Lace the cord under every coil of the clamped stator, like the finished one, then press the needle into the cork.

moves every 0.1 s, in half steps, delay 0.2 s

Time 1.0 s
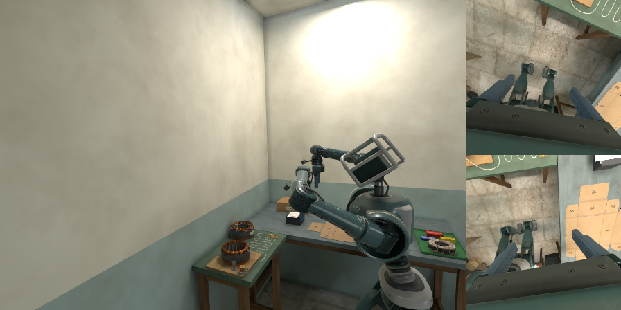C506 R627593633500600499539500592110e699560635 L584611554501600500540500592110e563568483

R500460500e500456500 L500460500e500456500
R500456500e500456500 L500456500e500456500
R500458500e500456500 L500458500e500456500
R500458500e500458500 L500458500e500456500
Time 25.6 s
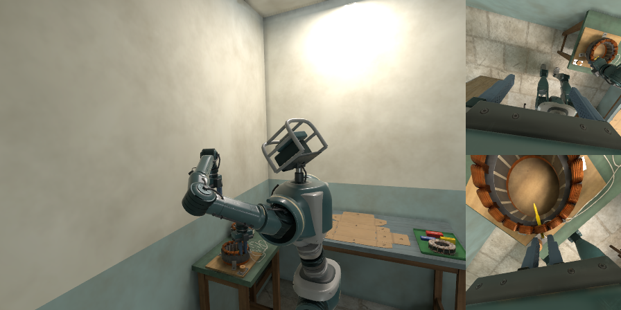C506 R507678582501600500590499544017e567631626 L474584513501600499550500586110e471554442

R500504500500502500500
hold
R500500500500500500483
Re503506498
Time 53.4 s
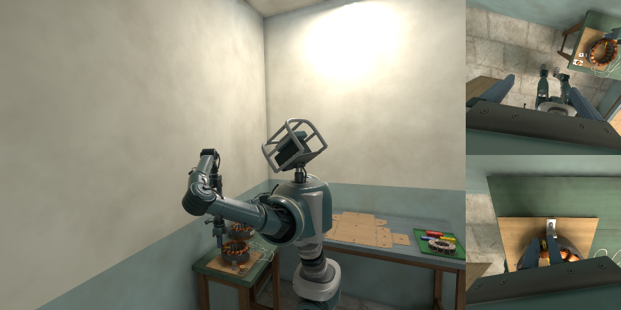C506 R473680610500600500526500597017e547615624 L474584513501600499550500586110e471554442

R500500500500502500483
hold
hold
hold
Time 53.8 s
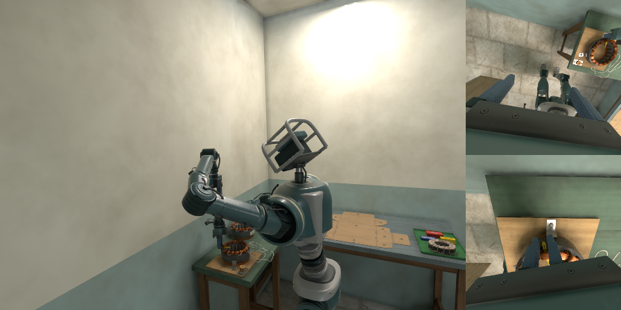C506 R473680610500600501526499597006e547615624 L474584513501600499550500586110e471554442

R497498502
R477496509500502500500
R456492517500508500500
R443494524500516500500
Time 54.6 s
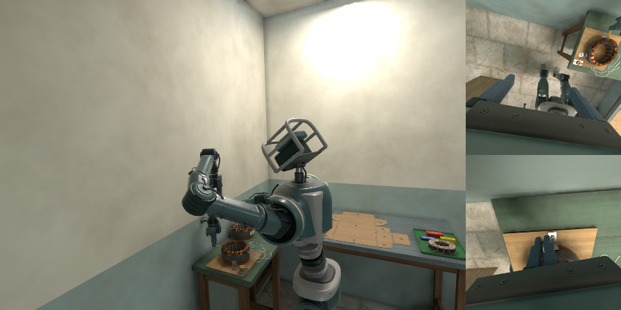C506 R462679615501600500537500593005e535611614 L474584513501600499550500586110e471554442

R531502567501534502500
R532500541498528501500
R528500505500520500500
R532500477500512500500
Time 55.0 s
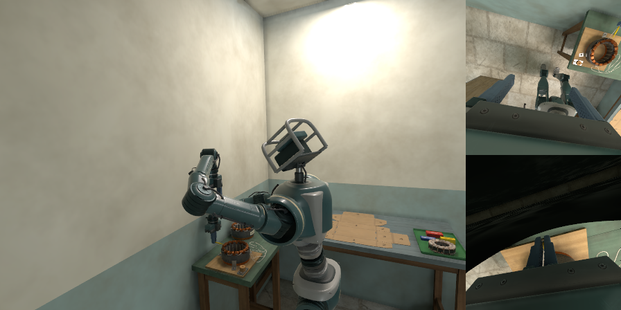C506 R465679628500600501558499581005e540611619 L474584513501600499550500586110e471554442

R543500467500506500500
R546500465499504498500e545520529
R540502466
R529504475499500498500
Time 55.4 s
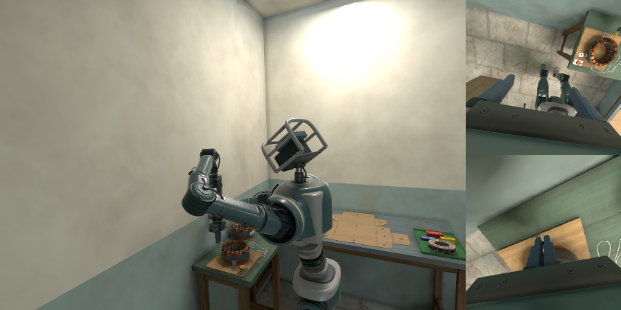C506 R473679622500600501565500576005e548614626 L474584513501600499550500586110e471554442

R517504486500498500510
R508504494500500500509
hold
hold
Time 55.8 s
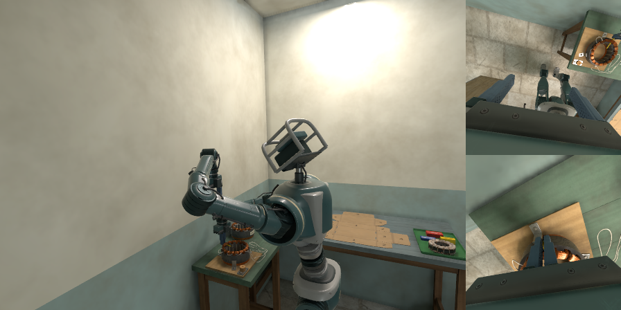C506 R478679618500600500565500576014e552616628 L474584513501600499550500586110e471554442

R500496500500500500503
R497476500
R500456497
R525462480
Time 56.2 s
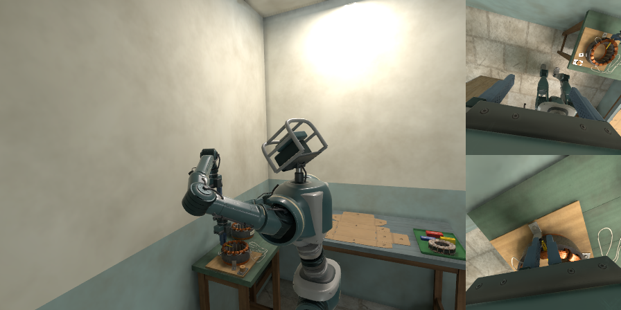C506 R478678618500600500565500576017e552615628 L474584513501600499550500586110e471554442

R550482459
R553498457
R538502468
R520504483499500498500
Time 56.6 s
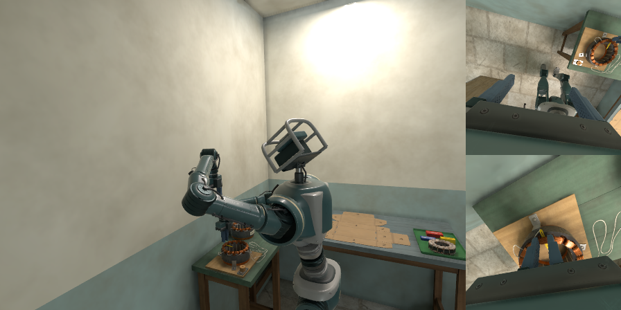C506 R485672612499600501565500576017e558614632 L474584513501600499550500586110e471554442

hold
hold
hold
R502520499500494500500
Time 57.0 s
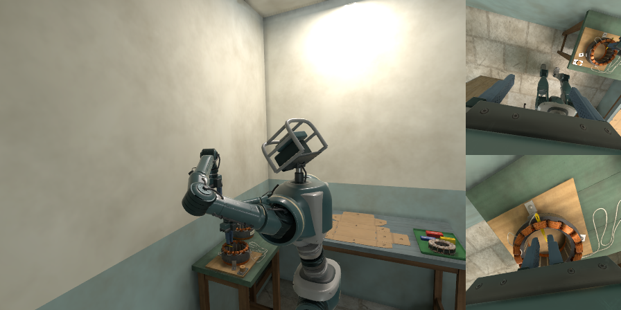C506 R488673610500600500565500576017e560615633 L474584513501600499550500586110e471554442

R504536499500490500500
R506538501500488500500
R501524502500492500500
R498512501500496500500
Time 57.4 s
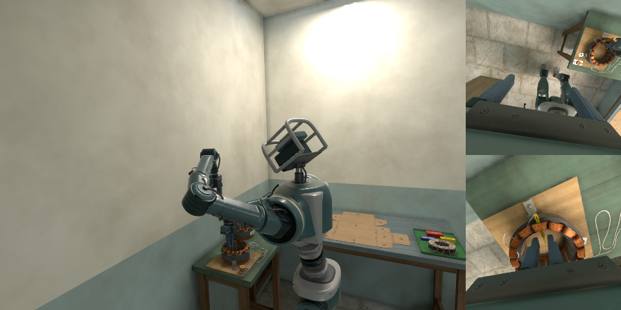C506 R488679610500600500560500580017e560617632 L474584513501600499550500586110e471554442

R500504500
hold
R500500500500500500483
R500500500
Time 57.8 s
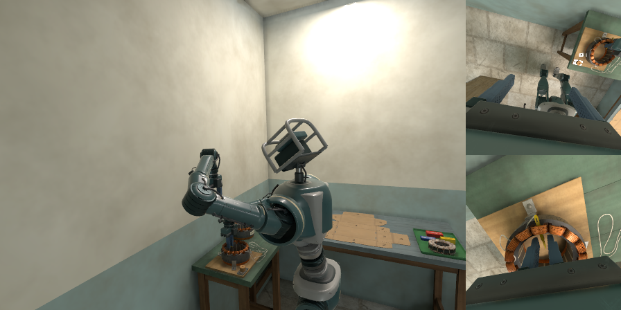C506 R488680610500600500559500581017e560617632 L474584513501600499550500586110e471554442

hold
hold
R503498498
R514496485500504500500
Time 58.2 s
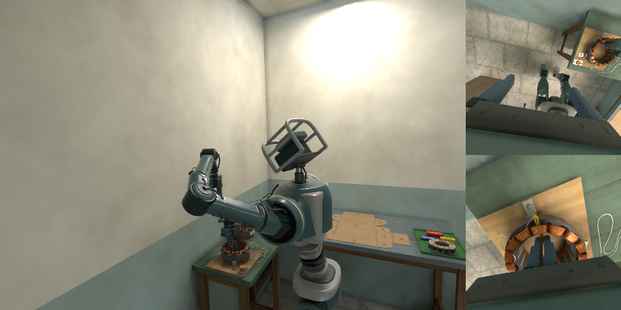C506 R488680610500600500559500581005e560617632 L474584513501600499550500586110e471554442

R527494473500508500500
R536496464500510500500
R538498463500510500500
R533500467499520498500
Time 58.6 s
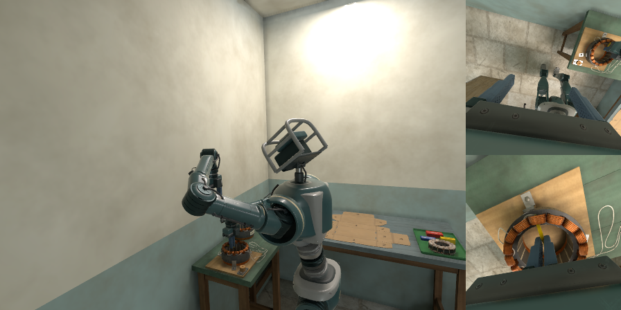C506 R493679605500600500563500578005e563618633 L474584513501600499550500586110e471554442

R526500474499530498500
R513500483500536500500
R501500494500536500500
R490500507500536500500
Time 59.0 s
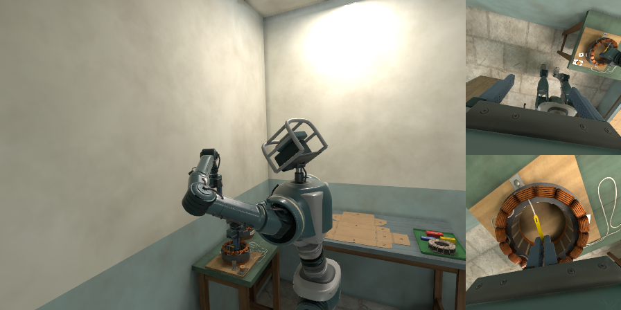C506 R498679600500600500576500565005e566619633 L474584513501600499550500586110e471554442

R484500522500534500500
R480500534500522500500
R476500542
R475498545
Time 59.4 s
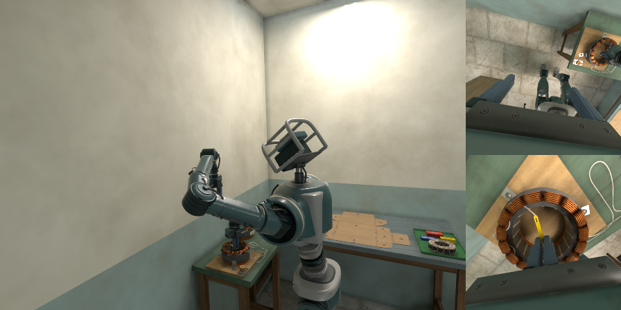C506 R496679604501600500589499546005e565620633 L474584513501600499550500586110e471554442

R478500541
R484502529
R491504519500500500510
R496502508500500500509
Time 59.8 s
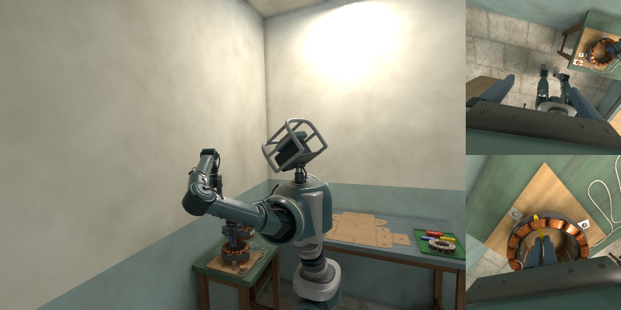C506 R491679612501600500589499546005e563618633 L474584513501600499550500586110e471554442

hold
hold
R503496500
R502478499
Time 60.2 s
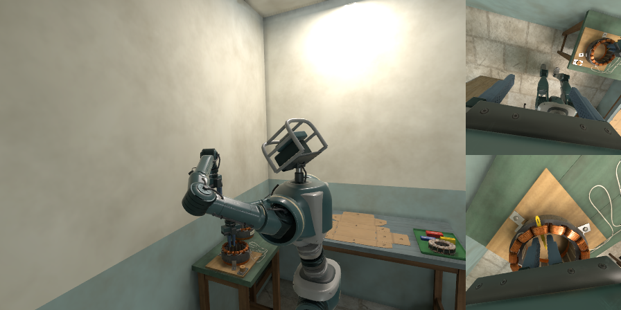C506 R491679613501600500589499546015e563618633 L474584513501600499550500586110e471554442

R500458503501500502503
R484462529
R471480555
R470496558
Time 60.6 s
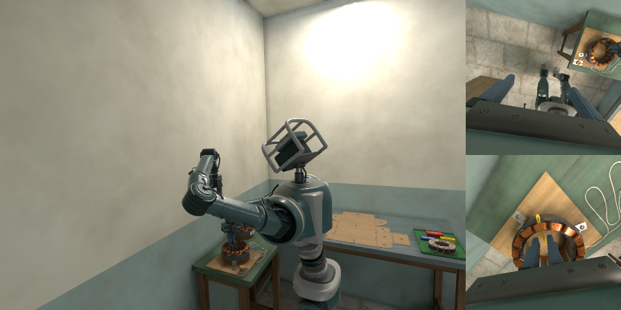C506 R489673617500600501589500546017e563615634 L474584513501600500550500586110e471554442

R479502542
R488502521
R495500506
hold
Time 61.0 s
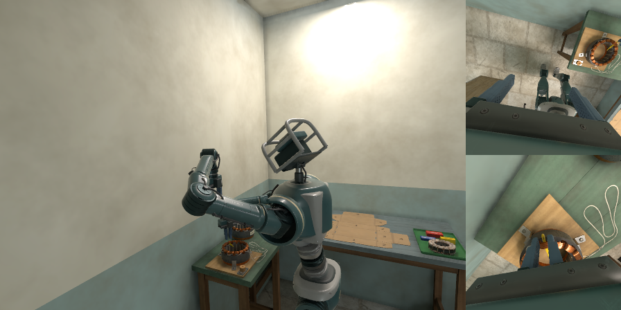C506 R485673624500600500589500546017e560614633 L474584513501600499550500586110e471554442

hold
R500520500500498500500
R500536500
R500536500
R500524500500498500500
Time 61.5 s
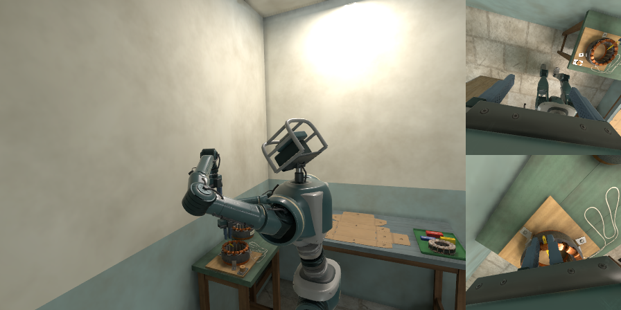C506 R485675624500600500588500547017e560615632 L474584513501600499550500586110e471554442

R500512500
R500504500
hold
R500500500500500500483
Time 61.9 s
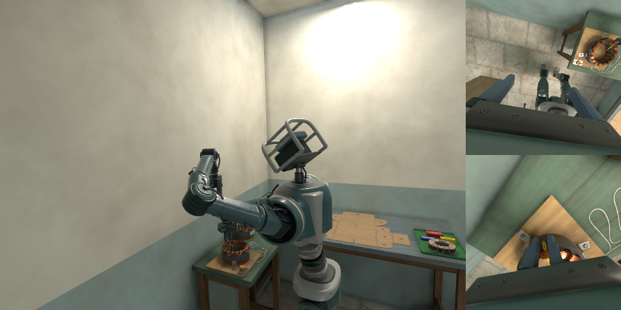C506 R485680624500600500588500548017e559616632 L474584513501600499550500586110e471554442

hold
hold
hold
R498500504
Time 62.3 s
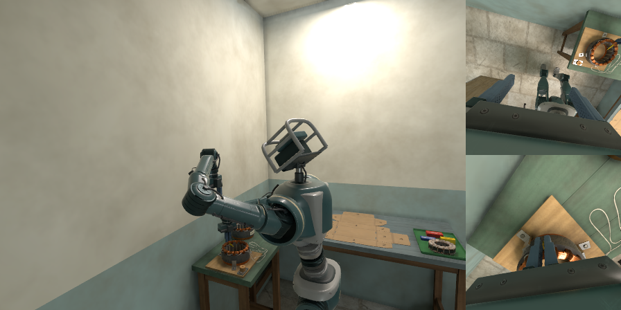C506 R485680624500600500588500548006e559616632 L474584513501600499550500586110e471554442

R489496523
R477492544500502500500
R469494559
R469498567500506500500
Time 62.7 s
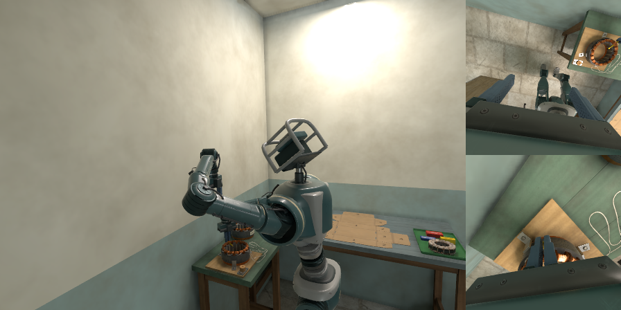C506 R483679628501600500588500547005e557615631 L474584513501600499550500586110e471554442

R489498570501516502500
R515498568501528502500
R536500550501536502500e536506519
R549500527500536500500
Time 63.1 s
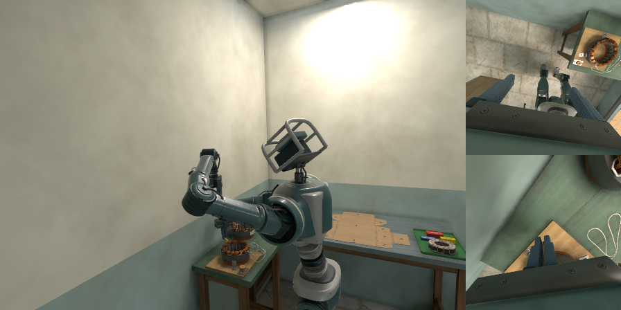C506 R480679642500600500593500537005e554613630 L474584513501600500550500586110e471554442

R556500499500536500500
R555500478500534500500
R537502449500522500500
R517500431499508498500
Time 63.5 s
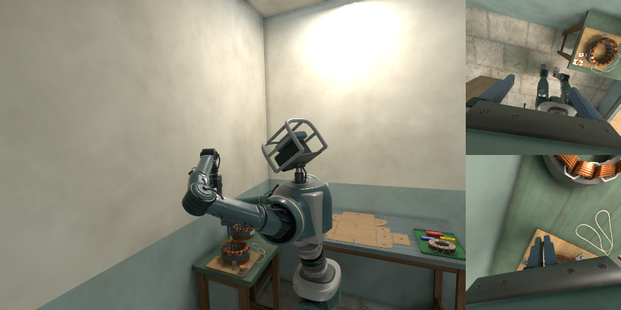C506 R492679642500600501600500510005e566615635 L474584513501600499550500586110e471554442

R506500429
R504502440
R504504460
R502506476500500500510
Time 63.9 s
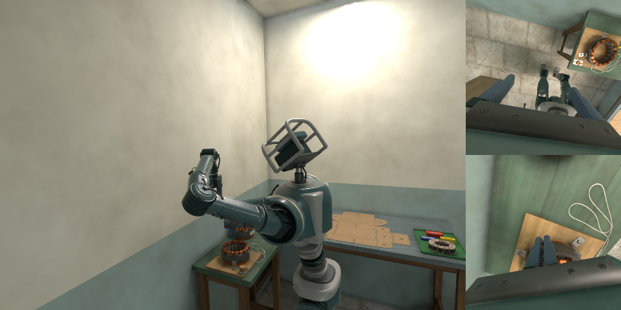C506 R493679630500600500600500508005e568617636 L474584513501600499550500586110e471554442

R500504490500500500509
hold
hold
R500496500500500500503
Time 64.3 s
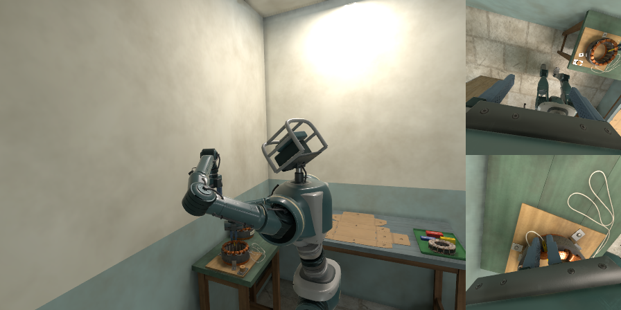C506 R494680627500600500600500508014e569618635 L474584513501600499550500586110e471554442

R500476500
R500456497
R503462466
R505482435
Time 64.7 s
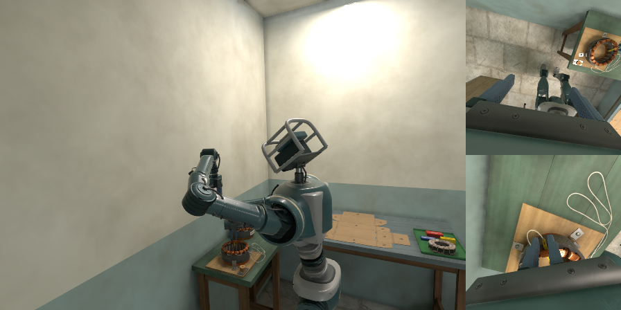C506 R494674626500600500600500508017e569616636 L474584513501600499550500586110e471554442

R505498432
R504502450
R503504473
hold
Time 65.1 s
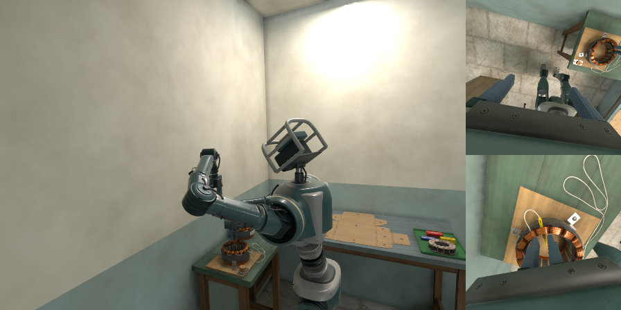C506 R495673614500600501600500508017e567617635 L474584513501600499550500586110e471554442

hold
hold
R501520502
R501536502
R501538502498502501500
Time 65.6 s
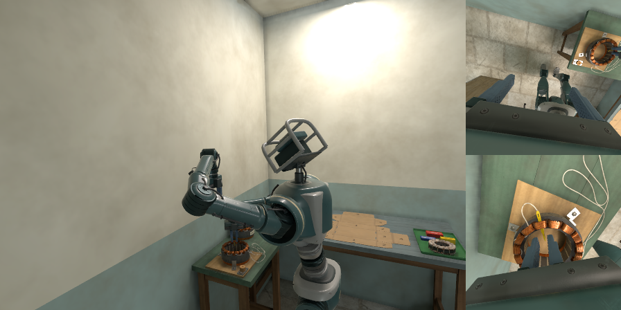C506 R495673614500600500600500508017e567618635 L474584513501600499550500586110e471554442

R500524500
R500512500500502500500
hold
hold
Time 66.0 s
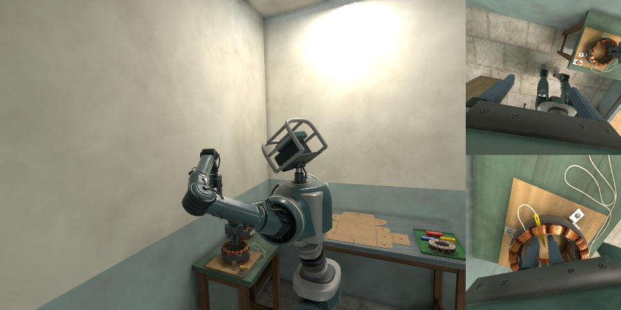C506 R495680614500600500600500507017e568620634 L474584513501600499550500586110e471554442

R500500500500500500483
hold
hold
hold
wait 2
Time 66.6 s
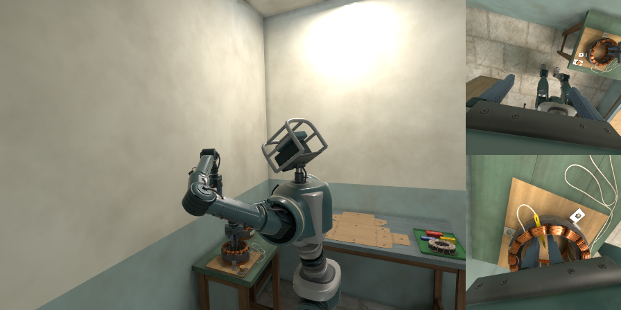C506 R495680614500600500600500507006e568620634 L474584513501600499550500586110e471554442

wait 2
R500498497
R502496482500498500500
R502492462
R503494446500498500500
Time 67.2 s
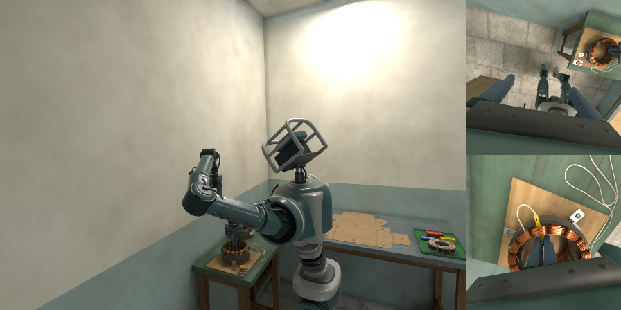C506 R495680613500600500600500507005e568620634 L474584513501600499550500586110e471554442

R504498443500500500500
R502502452499512498500
R500500463499528498500e491520484
R496500478500536500500
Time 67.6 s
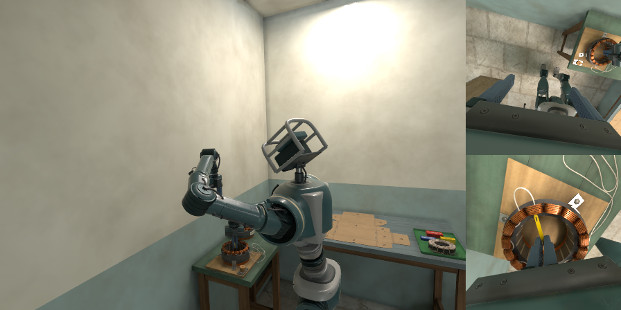C506 R496679603500600500600500507005e565621632 L474584513501600499550500586110e471554442

R496500495500536500500
R499500513500536500500
R504502526500534500500
R510500537500522500500
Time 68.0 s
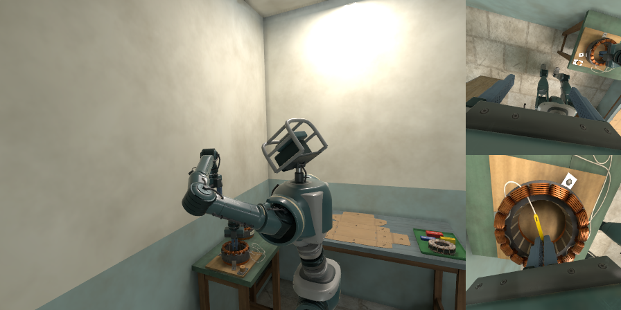C506 R495679600501600500598499479005e565624630 L474584513501600499550500586110e471554442

R513498545
R515500548
R514500544
R511502532
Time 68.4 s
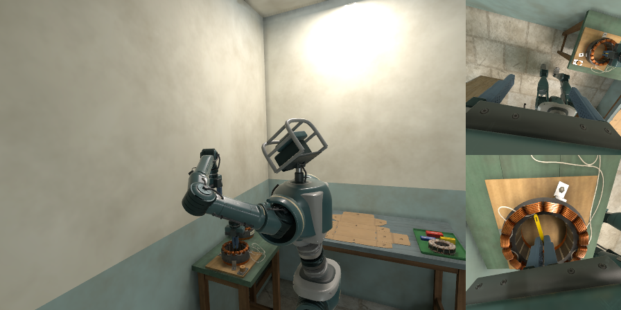C506 R497679608501600500595499470005e569623633 L474584513501600499550500586110e471554442

R504504519500500500510
R500504507500500500509
hold
hold
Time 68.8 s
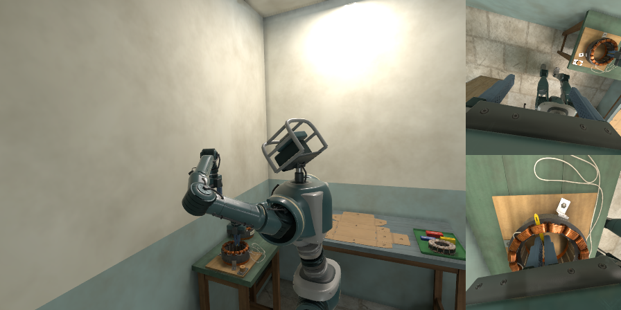C506 R499679614501600499595499470015e572622634 L474584513501600499550500586110e471554442

R502496499500500500503
R500476497
R500456503
R509462533
